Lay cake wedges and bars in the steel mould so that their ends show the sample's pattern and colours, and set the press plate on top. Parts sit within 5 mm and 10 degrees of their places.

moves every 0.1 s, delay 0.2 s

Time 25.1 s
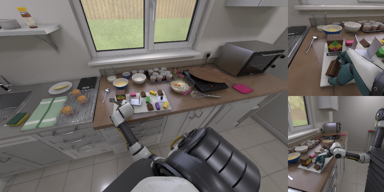C544 R452646371444582515526500597041t515508624i515585626m506543575r490540566l478539559e509632272 E460543

hold
Rt500502500i500498500m500500499
Rt500503500i500497500m500500497r500501498l501500498
Rt500504500i500496500r500500497
Rm500500497r500500497l501500497
Rt500504500i500496500m500500497r500500497
R499494499l500501498
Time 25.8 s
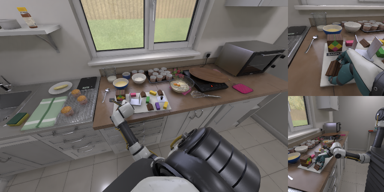C544 R452646371444582515526500597038t515510624i515582626m506543572r490540563l479539557e509632272 E460543

R499486499t500504500m500500498r500501498
R500474500500500499500t501505500i501496500
R501462501500500498500
R504455503499499494500
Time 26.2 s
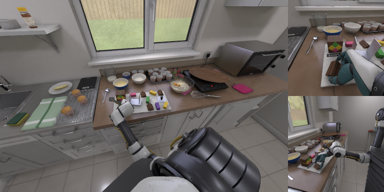C544 R452641371445582515526500597037t515511625i515582626m506544569r490541561l479540555e507632273 E460543

R509454507497499489500
R513461511496498484500
R515469513495498481500
R515478512495498480500
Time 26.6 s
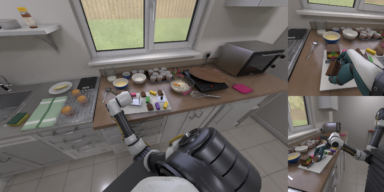C544 R455627373453587512525500597036t515512625i515582626m506544569r490541561l479540555e502629280 E460543

R515483512496498481500i500495500
R515486512496498481500
R516487512496498481500
R516487512496498480500
